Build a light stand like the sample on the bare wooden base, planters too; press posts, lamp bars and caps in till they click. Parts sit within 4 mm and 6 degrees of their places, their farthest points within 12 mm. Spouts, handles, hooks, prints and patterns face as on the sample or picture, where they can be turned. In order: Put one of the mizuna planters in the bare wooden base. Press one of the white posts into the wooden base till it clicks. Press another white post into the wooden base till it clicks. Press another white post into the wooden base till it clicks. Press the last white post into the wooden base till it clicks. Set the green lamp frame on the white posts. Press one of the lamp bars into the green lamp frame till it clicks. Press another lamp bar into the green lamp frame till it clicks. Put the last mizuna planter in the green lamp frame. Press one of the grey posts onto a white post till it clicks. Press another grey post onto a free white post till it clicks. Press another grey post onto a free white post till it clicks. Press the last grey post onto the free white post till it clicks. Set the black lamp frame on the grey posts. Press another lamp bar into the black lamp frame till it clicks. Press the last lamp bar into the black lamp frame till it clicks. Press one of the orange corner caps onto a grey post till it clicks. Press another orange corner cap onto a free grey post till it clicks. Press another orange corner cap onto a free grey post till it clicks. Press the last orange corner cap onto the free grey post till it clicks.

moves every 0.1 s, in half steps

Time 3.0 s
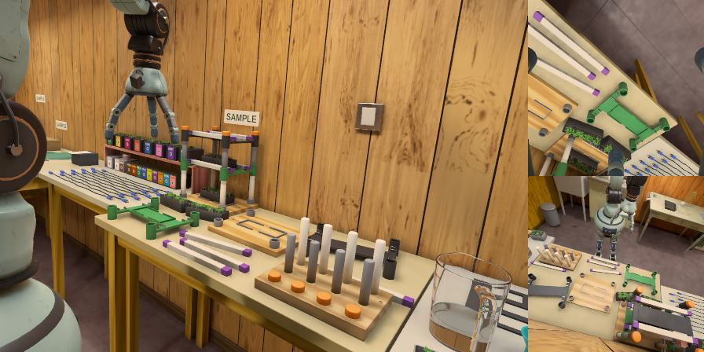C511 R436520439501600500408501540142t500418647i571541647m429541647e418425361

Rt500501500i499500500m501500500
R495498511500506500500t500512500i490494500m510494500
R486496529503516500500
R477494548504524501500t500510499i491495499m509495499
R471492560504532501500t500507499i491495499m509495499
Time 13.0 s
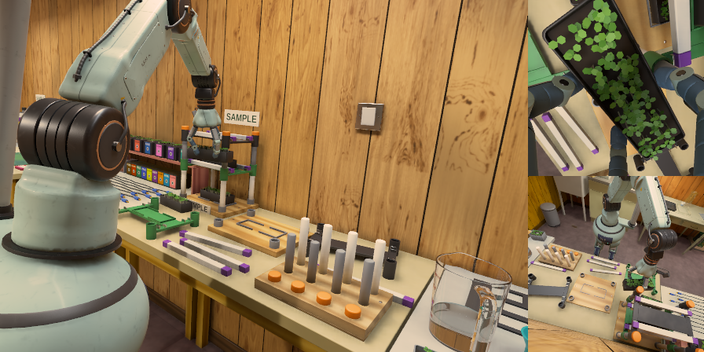C511 R458536532507598516599491512069t500461647i540523649m466523647e444448440

R507428483500502500500
R514450471500504500500
R519476467498506499500
R519496467
R519516467500504500500
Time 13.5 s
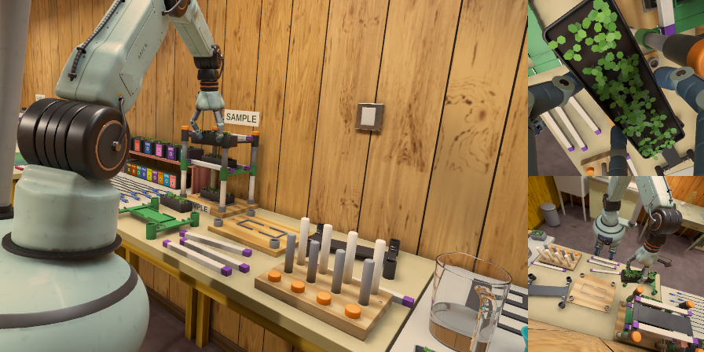C511 R462525525508598516599491509069t500461647i540523649m466523647e444442432

R523530465500506500500
R534550458499508502500
R543568452499508502500
R549578449500508500500
R554580453500510500500
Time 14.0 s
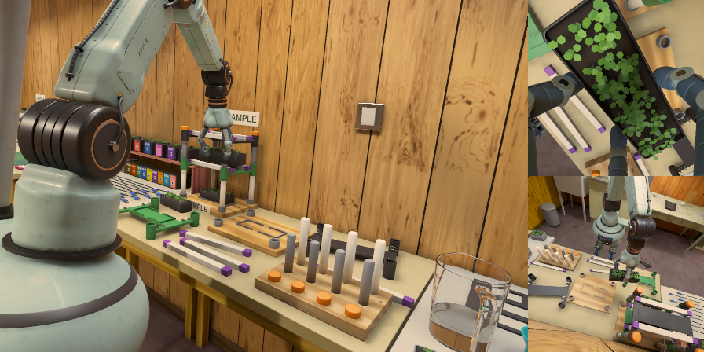C511 R472539513508599515600492502068t500461647i540523649m466523647e448440428

R558580458498510499500
R562578463498510499500
R566580471501510498500
R568580475501508498500
R569580481500508500500
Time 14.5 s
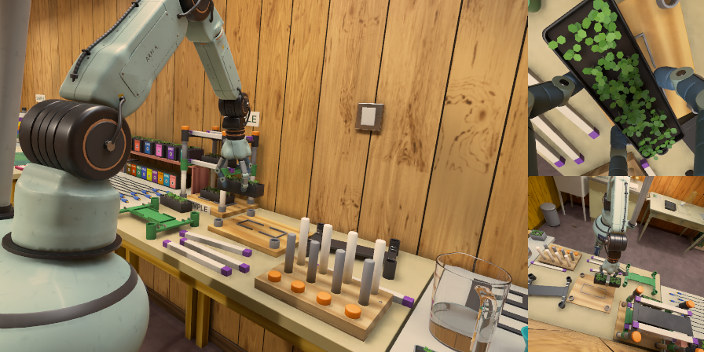C511 R489562504509599514599491493068t500461647i540523649m466523647e457446432

R569578486500508500500
R570576492501508498500
R567574497501508498500
R547562500501506498500
R527546500
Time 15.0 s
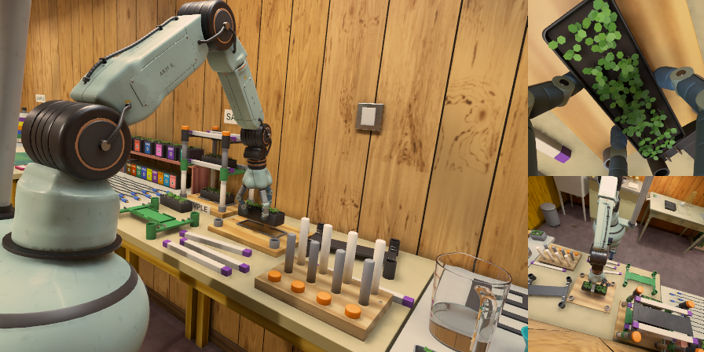C511 R506582502510599514599492486068t500461647i540523649m466523647e469459440

R511524498
R503506500
hold
hold
R494504498501504498500
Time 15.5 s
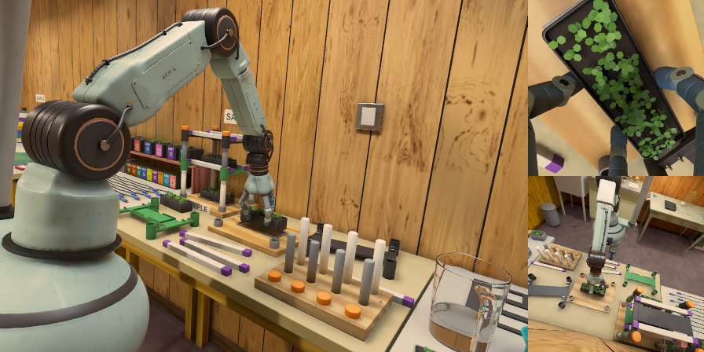C511 R508585502511598514599491486068t500461647i540523649m466523647e470461441

R491510496503508500500
R494514495
R500514497
R500514500
R500512500
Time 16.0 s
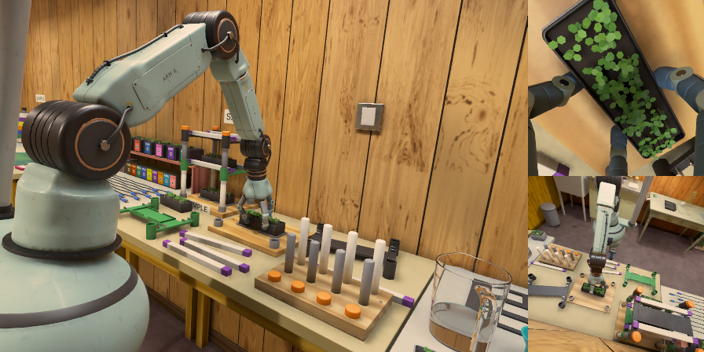C511 R507589501511598515598491483068t500461647i540523649m466523647e470462442

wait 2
R500502500t500499500i491495499m499499500
R500500500t500499500i499500500m500500501
Rt500498500i502501500m499501500
R500500500t500497500i504502500m498502500
Rt500489500i508505499m492504499
R500498500t500487499i509505498m489504499
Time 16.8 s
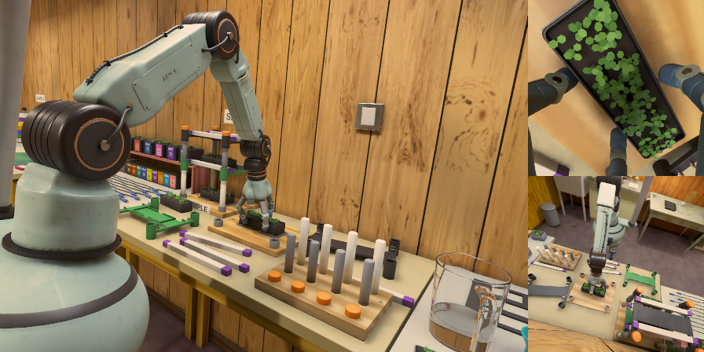C511 R507589501511598515598491483084t500451647i546527648m460526647e470462442

R500484500t500492500i503502499m492502500
R500470500i499500499
R500468500
R500474500
R500484500
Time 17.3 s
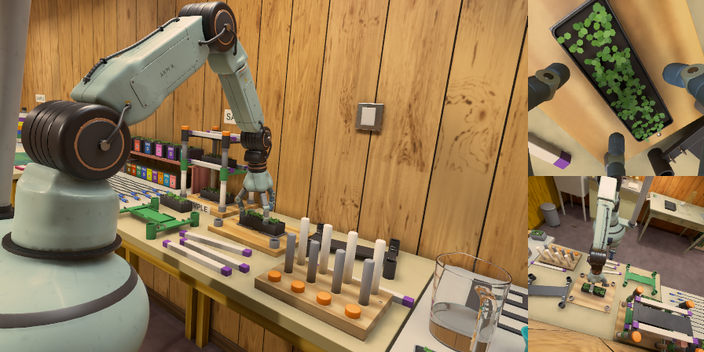C511 R507582501511598515598491483092t500446647i547527647m454528647e469459440

hold
hold
R505478494t500506500i495497500m504497500
R509458484499502502500t500512500i490494500m509494500
R516454465498504503500t500511500i490494500m510494500
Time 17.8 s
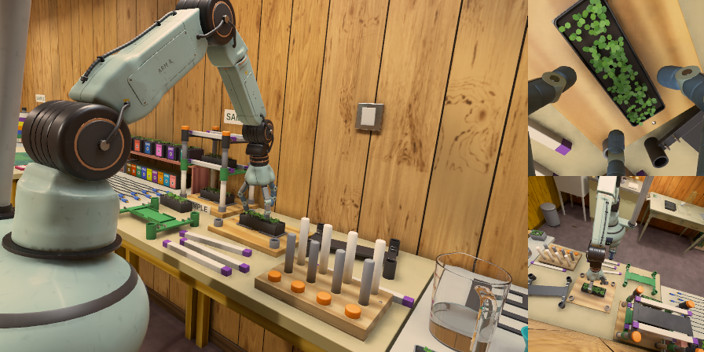C511 R508576499511598514598492482077t500455647i540524647m459524647e468455437

R523462448496506502500t500512500i490494500m510494500
R534464430495508504500t500512500i490494500m511494500
R540464418495510506500t500513500i489494500m511493500
R544462413494510508500t500512500i489493500m511493500
R544462413492510507500t500506500i495497500m505497500
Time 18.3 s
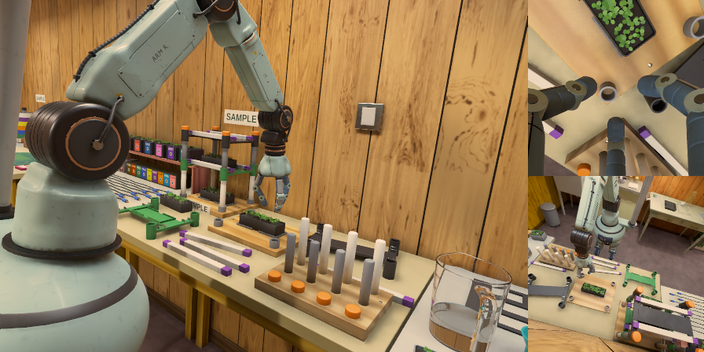C511 R518566478507599510597496474041t500473647i525515647m475514647e470447425

R542462412491510506500t500504499i495497499m505497499
R543462410494510505500t500504498i496498498m505497498
R542462412494510505500t500507498i492495497m509495497
R542464412492510504500t500501500i499499500m502499500
R537472426492510504500t500503499i496497499m504498498
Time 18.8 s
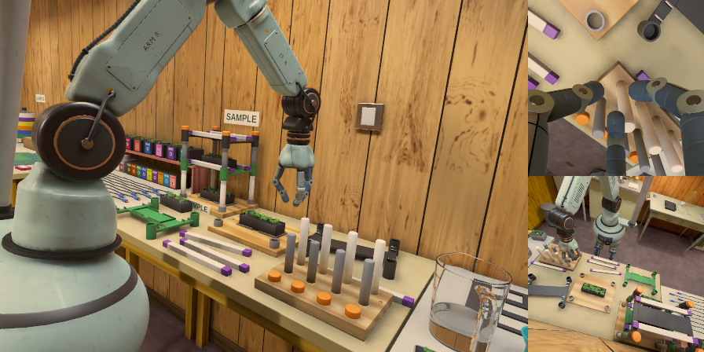C511 R529556454503600503594499465027t500479646i519511645m481511645e471441413

R529480440494508505500t500496501i502501501m497502501
R524494451495506504500t500497501i502501501
R520506460496504502500m497502502
R514522471497504500500
R510532480497502500500
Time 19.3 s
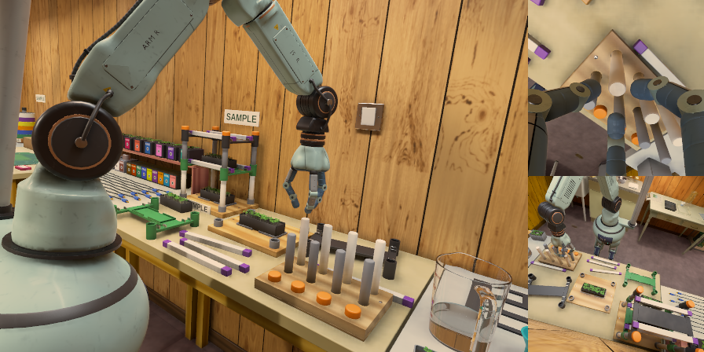C511 R534557443500600500592500461032t500476646i521512646m479512647e474441409

R504524491
R501508498
hold
hold
R500516500
R500532500
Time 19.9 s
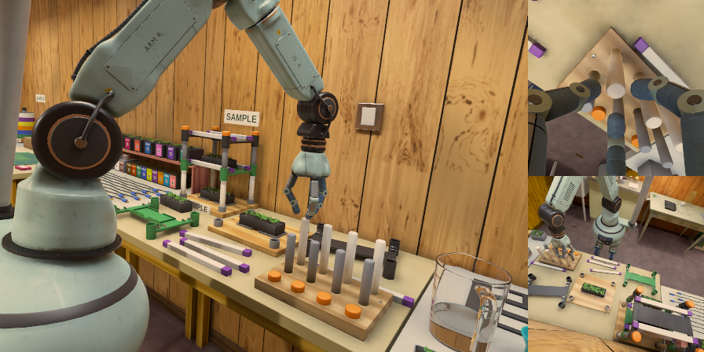C511 R535560442500600500592500461032t500476646i521512646m479512647e476442410

R502536501
R500530500
R500520500
R500506500
hold
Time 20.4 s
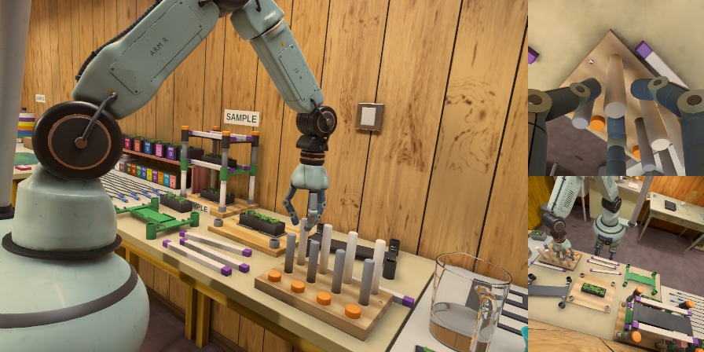C511 R535567442500600500592500461032t500476646i521512646m479512647e479445412

hold
Rt500505500i496498500m505497500
Rt500504499i497499499m504498498
Rt500511495i486492493m515491492
Rt500504500i497498500m504498500
Rt500499502i503502503m497501503
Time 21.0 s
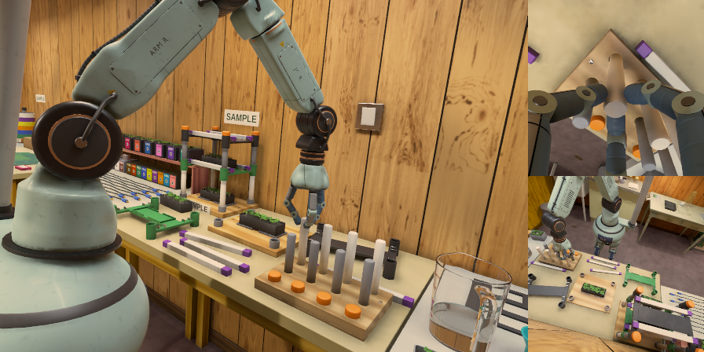C511 R535567442500600500592500461018t500482645i515508644m486508644e479445412

Rt500507497i491495496m509495496
Rt500518490i477487485m522487484
Rt500527483i468481474m532481473
Rt500525485i469482476m531482476
hold
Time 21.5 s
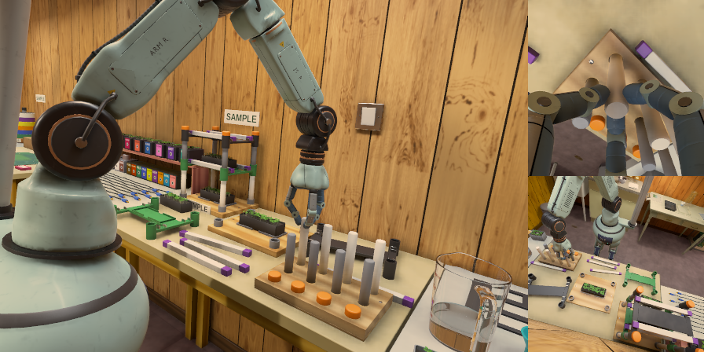C511 R535567442500600500592500461014t500485644i514508644m487507644e479445412

hold
Ri469483476m530483476
R500498500
R500494500
R500488500
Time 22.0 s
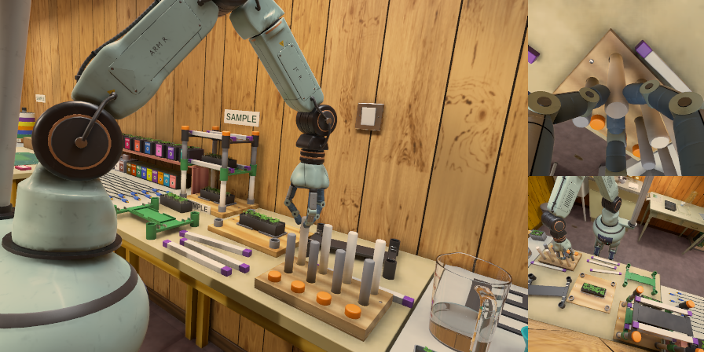C511 R535566442500600500592500461014t500485644i514508644m487507644e479445412

R500470500
R499454502
R493446512
R488448523
R481462533
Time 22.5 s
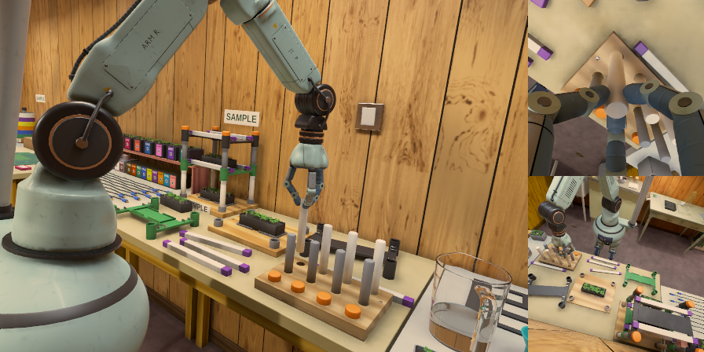C511 R533554445500600500592500461014t500485644i514508644m487507644e473440410

R474476543
R467484558
R462486569
R461490570
R464496563
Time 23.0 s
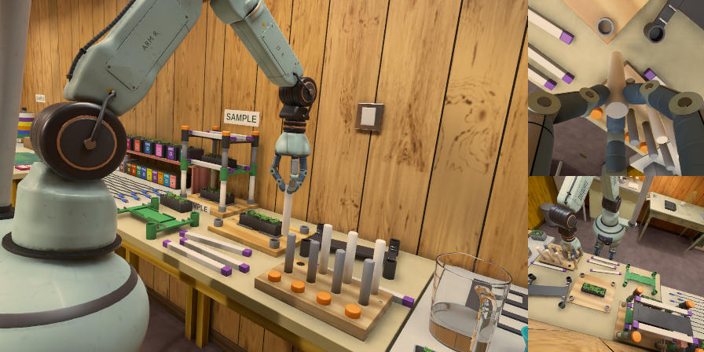C511 R523550462500600499592499461014t500485644i514508644m487507644e468440414

R471504550
R477514538
R485524527
R491530516
R495522506
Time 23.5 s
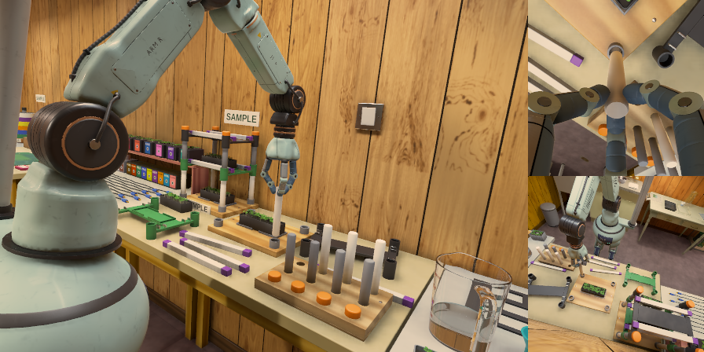C511 R519555470500600499592500461014t500485644i514508644m487507644e468442419

hold
hold
hold
hold
R500506500
R500514500
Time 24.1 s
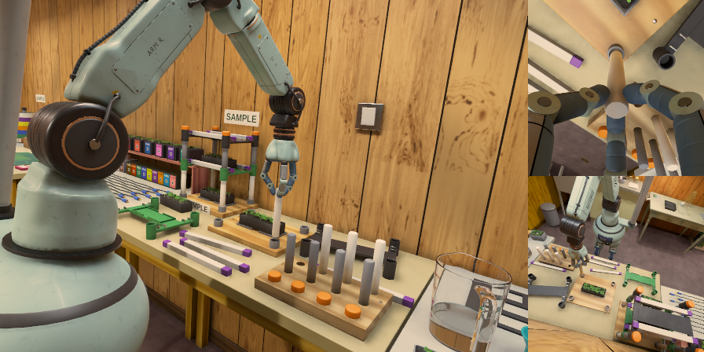C511 R519556470500600500592500461014t500485644i514508644m487507644e469443420

R500524500
R500532500
R500536500
R500536500
R500536500
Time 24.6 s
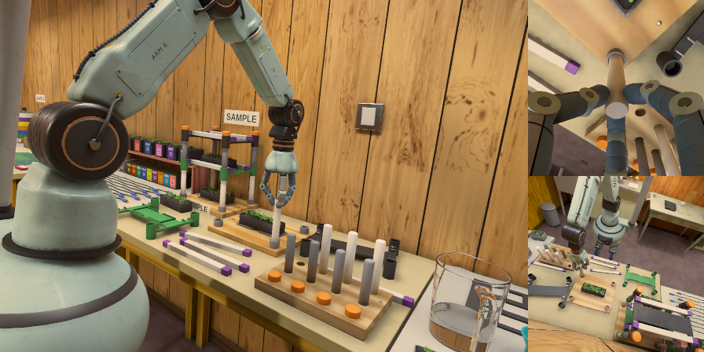C511 R519564470500600500592500461014t500485644i514508644m488507644e471446422

R498540499
R498540499500500500500
hold
hold
R500518497t500518490i476486484m523486484
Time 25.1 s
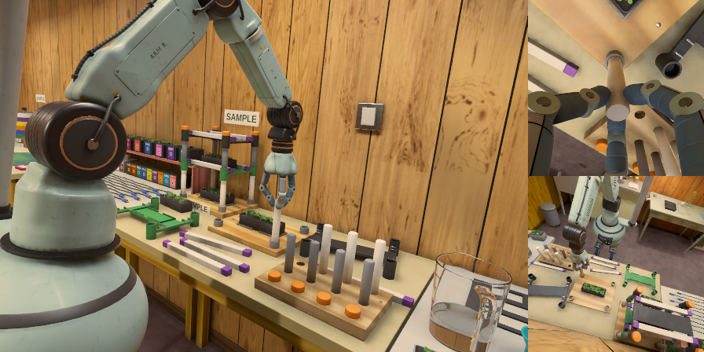C511 R519564470501600501592499461014t500486643i514508644m488508643e472446423

R501502498t500506497i491495496m509495496
R502500501t500499500i501500500m500501500
R502498501t500498500i502502500m498501500
R502478497m499501500
R505458494
